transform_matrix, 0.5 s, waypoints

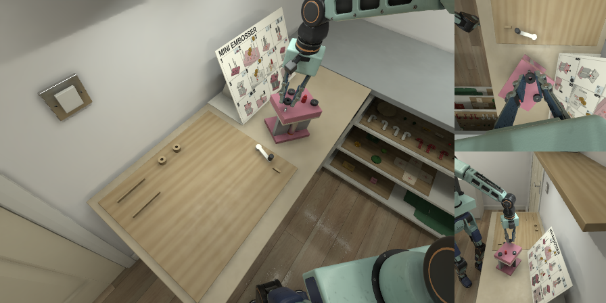R 596 31 199, 1 1 -100, 54 84 1, 25. Base. Camera 68 356 743, 54 -14 -83, -18 -98 4
matrix: -0.841 0.540 0.007 0.596 0.541 0.841 0.006 0.031 -0.003 0.009 -1.000 0.199; gripper: 0.025
base: 0.000 0.000 0.000

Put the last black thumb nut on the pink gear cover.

matrix: -0.842 0.540 0.007 0.595 0.540 0.842 0.006 0.030 -0.003 0.009 -1.000 0.192; gripper: 0.000
